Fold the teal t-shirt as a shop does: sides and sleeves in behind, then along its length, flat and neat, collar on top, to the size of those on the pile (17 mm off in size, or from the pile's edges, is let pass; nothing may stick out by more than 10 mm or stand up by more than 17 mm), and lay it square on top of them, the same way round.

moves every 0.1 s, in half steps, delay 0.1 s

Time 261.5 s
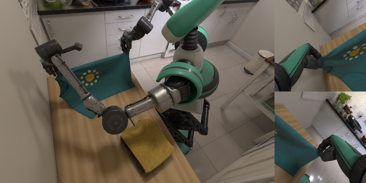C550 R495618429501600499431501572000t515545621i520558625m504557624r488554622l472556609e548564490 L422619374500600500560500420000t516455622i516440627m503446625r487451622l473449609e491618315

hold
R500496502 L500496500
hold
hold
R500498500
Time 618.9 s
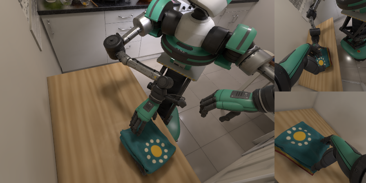C550 R525642320506600496429502430096t515489623i521604625m504605625r487606622l472603603e483599405 L575590309504600497577495437036t515479624i521428625m504428626r488427621l473425610e657578323

R451488452512508482500t500499500
R458494460511508486500
R464500467508506490500
R468508470506506491500
R471512473506506491500
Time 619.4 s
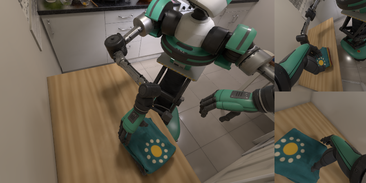C550 R514640309521598506426520436096t515488623i521606624m504606625r487607622l473601604e485595401 L575590309504600497577495437036t515479624i521428625m504428626r488427621l473425610e657579323

R476512478506504493500
R485512486505502495500
R491514494503502497500
R497514497
R500514500
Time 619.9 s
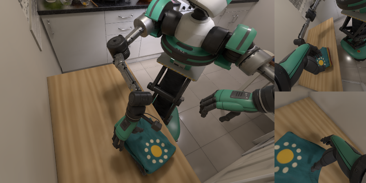C550 R509644305527596510425527439096t515488623i521606624m504606625r487607622l473601604e488595398 L575590309504600497577495437036t515479624i521428625m504428626r488427621l473425610e657579323

R500514500500500500500
R500516500502500498500
R502518500
R505514505
R508508508
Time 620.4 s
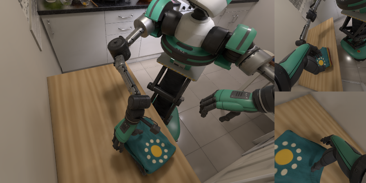C550 R510648305527596511426528439096t515488623i521606624m504606625r487607622l473601604e489597398 L575590309504600497577495437036t515479624i521428625m504428626r488427621l473425610e657579323

R510502508
R510500508e495496503
R510498508
R510496508
R512498509
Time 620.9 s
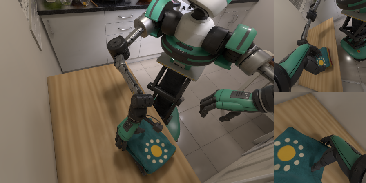C550 R512649307527596511426528439096t515488623i521606624m504606625r487607622l473601604e488597399 L575590309504600497577495437036t515479624i521428625m504428626r488427621l473425610e657578323

R512498509
R510496508
R508496508
R508498508
R507498506
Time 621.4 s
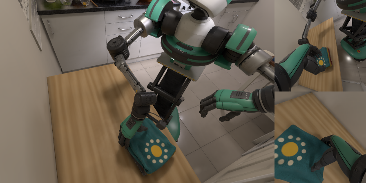C550 R515648310527596511426528439096t515488623i521606624m504606625r487607622l473601604e487598400 L575590309504600497577495437036t515479624i521428625m504428626r488427621l473425610e657578323

R505498503
hold
hold
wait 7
R496498499
R493498496
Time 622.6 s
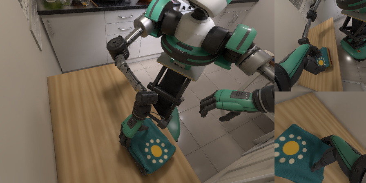C550 R516648310527596511426528439096t515488623i521606624m504606625r487607622l473601604e487598400 L575590309504600497577495437036t515479624i521428625m504428626r488427621l473425610e657578323

R489496493
R488494491
R484490488
R482488488
R482482488
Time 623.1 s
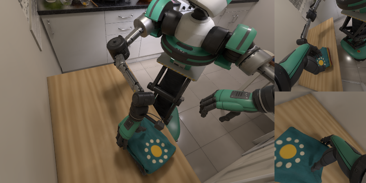C550 R513646308527596511426528439096t515488623i521606624m504606625r487607622l473601604e488597399 L575590309504600497577495437036t515479624i521428625m504428626r488427621l473425610e657578323

R484476488
R488470491
R493466494
R497468497
R498476500
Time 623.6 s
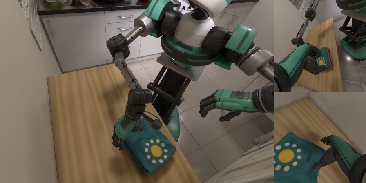C550 R509639305527596511426528439096t515488623i521606624m504606625r487607622l473601604e488594398 L575590309504600497577495437036t515479624i521428625m504428626r488427621l473425610e657578323

R498486500
hold
hold
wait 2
R500514502
R499526504
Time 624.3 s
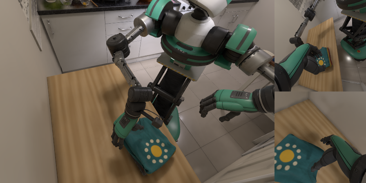C550 R509637305527596511426528439096t515488623i521606624m504606625r487607622l473601604e488593397 L575590309504600497577495437036t515479624i521428625m504428626r488427621l473425610e657578323

R499530506
R499528504e497506505
R499526504500500498500
R500520502
R502520502500500498500
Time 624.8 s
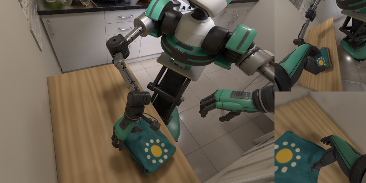C550 R509644306528595511426529439096t515488623i521606624m504606625r487607622l473601604e487595399 L575590309504600497577495437036t515479624i521428625m504428626r488427621l473425610e657578323

R503516503502500498500
R507512506
R511506507
R512502509
R512500511
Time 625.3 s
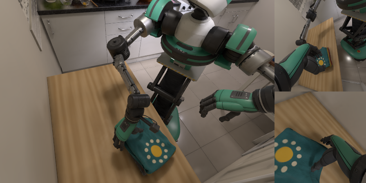C550 R510648307529595512426530440096t515488623i521606624m504606625r487607622l473601604e488597399 L575590309504600497577495437036t515479624i521428625m504428626r488427621l473425610e657578323

R512500511
R512498509
R514496509
R514498509
R512498511
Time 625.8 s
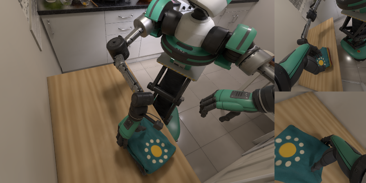C550 R514648310529595512426530440096t515488623i521606624m504606625r487607622l473601604e487598400 L575590309504600497577495437036t515479624i521428625m504428626r488427621l473425610e657578323

R512498511
R512498509
R511498507
R509498506
R507498506
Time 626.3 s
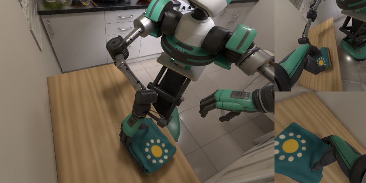C550 R517648312529595512426530440096t515488623i521606624m504607625r487607622l473601604e487599401 L575590309504600497577495437036t515479624i521428625m504428626r488427621l473425610e657578323

hold
R502500502
hold
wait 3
R498496500500500498500
R497494497
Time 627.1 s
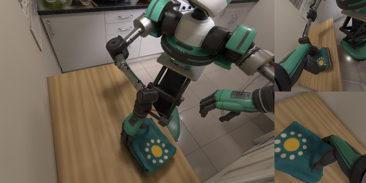C550 R518647313529595512426530440096t515488623i521606624m504606625r487607622l473601604e487599401 L575590309504600497577495437036t515479624i521428625m504428626r488427621l473425610e657578323

R493492494
R490494492
R486494489
R482492488
R481490485
